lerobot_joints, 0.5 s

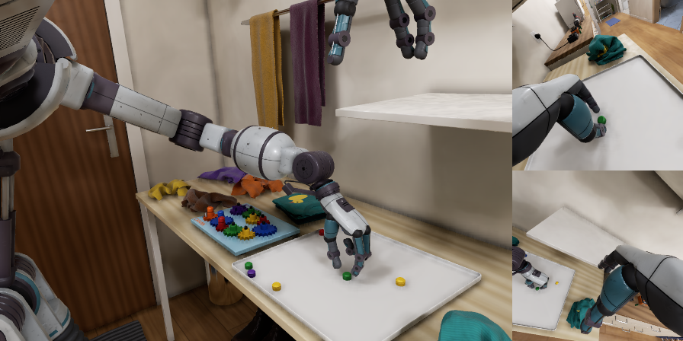R joints 127 77 -93 124 80 -80 48, 566 -352 525, 0 0 -100, 100 0 0, 119, tips 21 -14 152, 30 130 154, 6 130 155. L joints 71 21 -84 85 71 -45 -7, 644 -150 40, -7 -4 -100, -37 93 -1, 16, tips 21 -32 153, 23 -83 155, 9 -54 93. Torso joints 549. Camera 165 -845 518, 35 90 -26, 92 -38 -8
{"right_j1.pos": 126.9, "right_j2.pos": 77.4, "right_j3.pos": -92.6, "right_j4.pos": 124.2, "right_j5.pos": 80.1, "right_j6.pos": -80.1, "right_j7.pos": 47.7, "right_grip.pos": 100, "right_thumb_x.pos": 21.3, "right_thumb_y.pos": -13.6, "right_thumb_z.pos": 151.9, "right_index_x.pos": 29.9, "right_index_y.pos": 129.6, "right_index_z.pos": 153.6, "right_middle_x.pos": 5.7, "right_middle_y.pos": 130.3, "right_middle_z.pos": 154.5, "left_j1.pos": 71.1, "left_j2.pos": 21.3, "left_j3.pos": -84.2, "left_j4.pos": 85.0, "left_j5.pos": 71.0, "left_j6.pos": -45.3, "left_j7.pos": -6.6, "left_grip.pos": 13, "left_thumb_x.pos": 21.3, "left_thumb_y.pos": -32.4, "left_thumb_z.pos": 153.1, "left_index_x.pos": 22.7, "left_index_y.pos": -83.3, "left_index_z.pos": 155.1, "left_middle_x.pos": 8.7, "left_middle_y.pos": -54.2, "left_middle_z.pos": 92.8, "t1.pos": 549.4}

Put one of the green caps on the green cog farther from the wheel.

{"right_j1.pos": 126.9, "right_j2.pos": 77.4, "right_j3.pos": -92.6, "right_j4.pos": 124.2, "right_j5.pos": 80.1, "right_j6.pos": -80.1, "right_j7.pos": 47.7, "right_grip.pos": 100, "right_thumb_x.pos": 21.2, "right_thumb_y.pos": -13.5, "right_thumb_z.pos": 151.9, "right_index_x.pos": 30.0, "right_index_y.pos": 129.5, "right_index_z.pos": 153.6, "right_middle_x.pos": 5.7, "right_middle_y.pos": 130.2, "right_middle_z.pos": 154.5, "left_j1.pos": 70.3, "left_j2.pos": 21.0, "left_j3.pos": -84.3, "left_j4.pos": 84.0, "left_j5.pos": 70.9, "left_j6.pos": -44.6, "left_j7.pos": -7.4, "left_grip.pos": 14, "left_thumb_x.pos": 21.2, "left_thumb_y.pos": -32.4, "left_thumb_z.pos": 153.1, "left_index_x.pos": 22.6, "left_index_y.pos": -83.7, "left_index_z.pos": 155.1, "left_middle_x.pos": 8.7, "left_middle_y.pos": -54.8, "left_middle_z.pos": 92.2, "t1.pos": 549.5}
